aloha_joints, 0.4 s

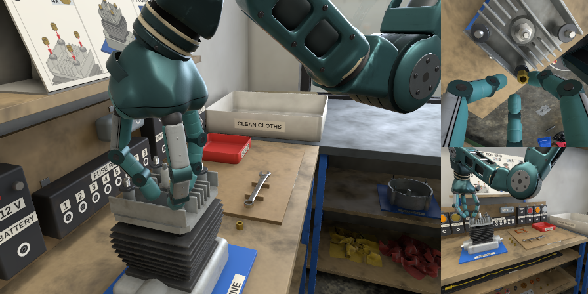R joints -63 28 98 -19 -91 -156, 327 418 1057, 0 -1 -100, -84 -54 1, 28, tips 0 -20 153, 22 13 154, -18 10 153. Torso joints 813. Base. Camera 81 627 1231, 58 -72 -37, -79 -62 -4
[-1.106, 0.491, 1.711, -0.332, -1.582, -2.721, 0.19, 0.000, -0.020, 0.153, 0.022, 0.013, 0.154, -0.018, 0.010, 0.153, 0.813, 0.000, 0.000, 0.000]

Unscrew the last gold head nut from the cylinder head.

[-1.034, 0.456, 1.781, -0.291, -1.585, -2.785, 0.16, 0.000, -0.021, 0.153, 0.017, 0.010, 0.152, -0.018, 0.011, 0.153, 0.813, 0.000, 0.000, 0.001]
